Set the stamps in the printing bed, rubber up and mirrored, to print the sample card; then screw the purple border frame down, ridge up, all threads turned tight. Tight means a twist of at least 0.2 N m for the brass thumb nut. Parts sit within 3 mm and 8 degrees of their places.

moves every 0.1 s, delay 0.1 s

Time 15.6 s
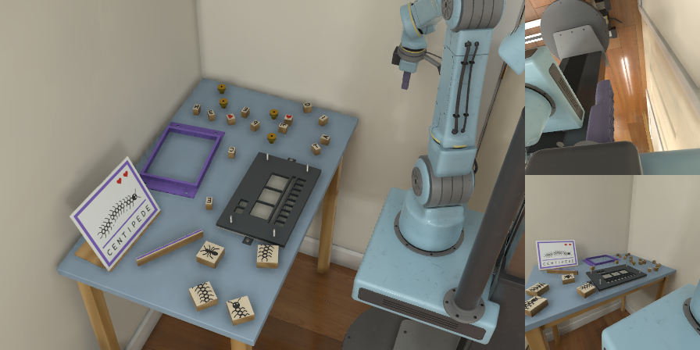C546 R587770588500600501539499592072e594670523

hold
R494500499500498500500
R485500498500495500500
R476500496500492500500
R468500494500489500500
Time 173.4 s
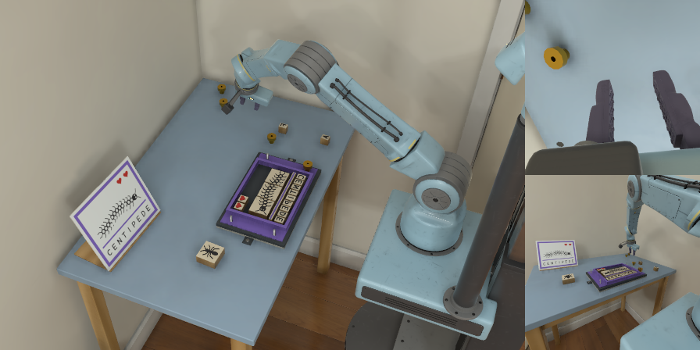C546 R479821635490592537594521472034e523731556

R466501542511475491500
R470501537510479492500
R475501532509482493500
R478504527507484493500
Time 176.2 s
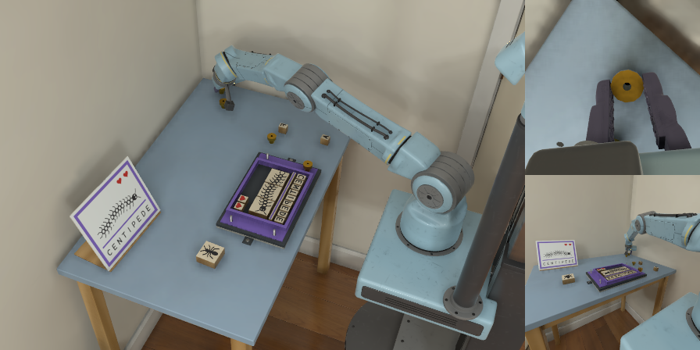C546 R459831662474585546588501548025e525765580

R502467485499494496500
R504466470497487493500
R506477453496479490500
R508494443495474488500
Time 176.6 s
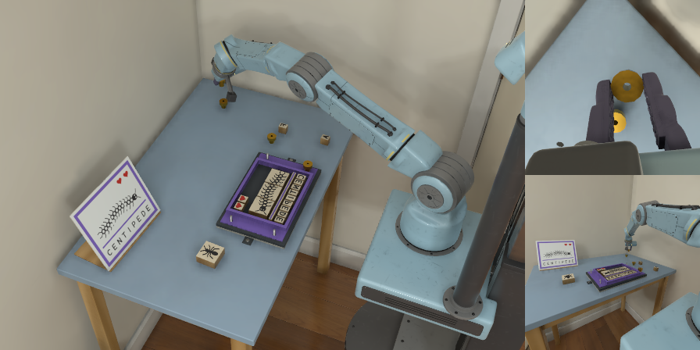C546 R460818655474587543583497556025e526751576

R508501436494470488500
R509500435493469489500
R509501433493468490500
R509501433493467492500
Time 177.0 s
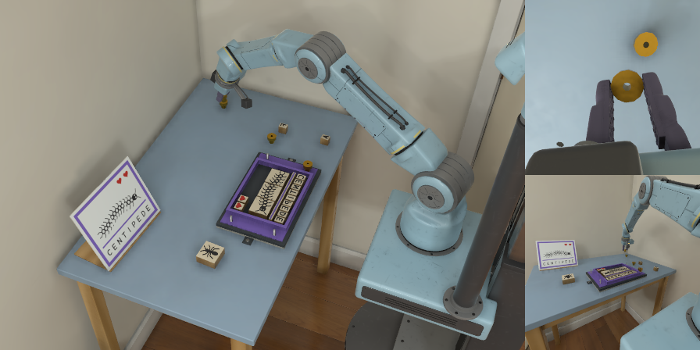C546 R464817630475593525551491585025e531732569

R509501434493467494500
R509501434493467496500
R508500432493467498500
R508500433492467499500
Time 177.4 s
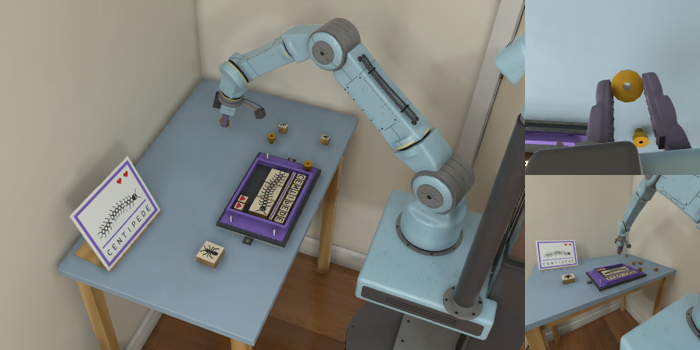C546 R467817601476597505504496600025e537721565

R509500434492467501500
R509500435492467502500
R509499433492467504500
R509500433492467506500
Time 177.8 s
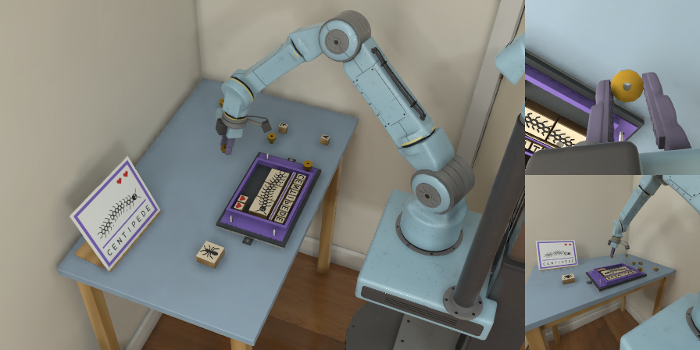C546 R471817572479596484457506590025e543716566

R509500433491468508500
R508499434491469510500
R508499437491471511500
R507500441492473511500
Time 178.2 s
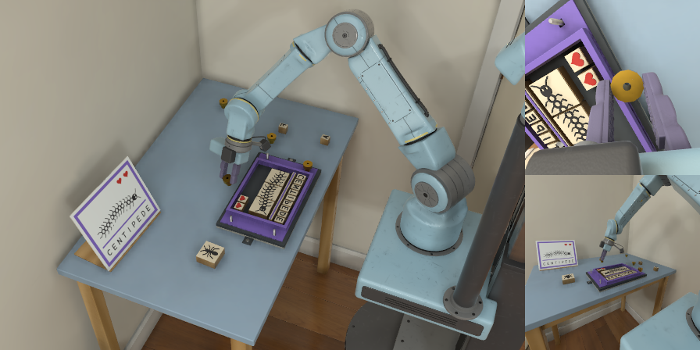C546 R475817544481591464420507559025e545717569

R505505457493480508500
R503509474495488506500
R502508488
R500503496499499501500
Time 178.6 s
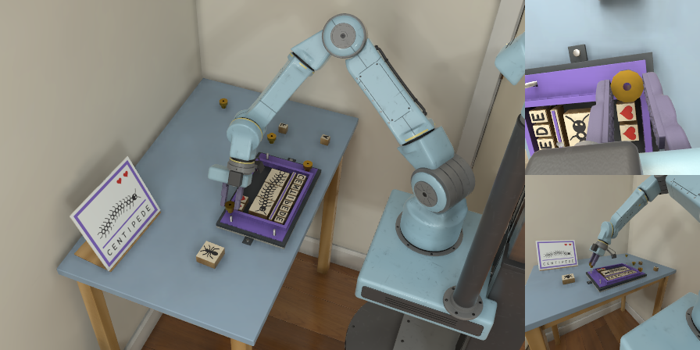C546 R477819525483585450405500531025e544722573

hold
hold
R501500501
R501501501
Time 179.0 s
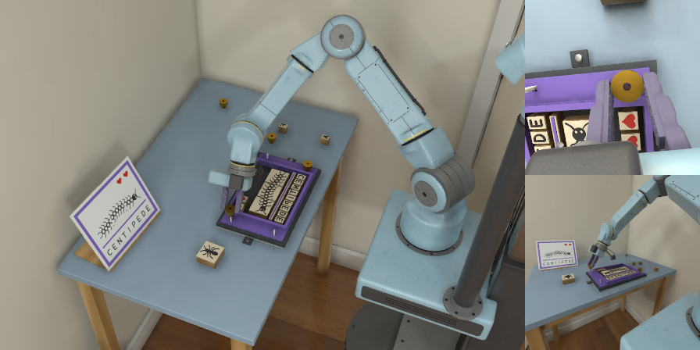C546 R477819524483584449405499530025e543723574

R500503501
R500504500
R500504500
R500504500
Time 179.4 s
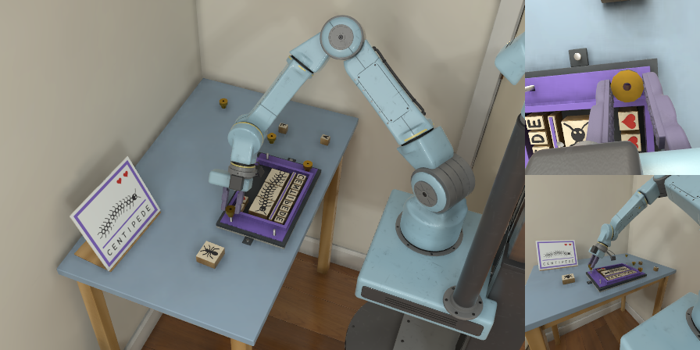C546 R477820524483584449405499531025e543724574

R500504500
R500503500
R500502500
hold
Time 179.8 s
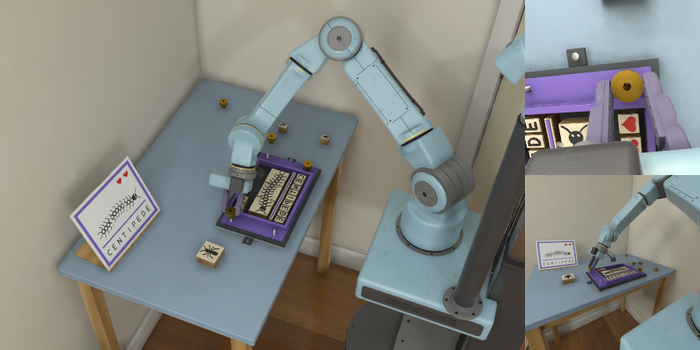C546 R477822524483584449405499531025e542725575

hold
hold
R500506500
R500511500500499500510
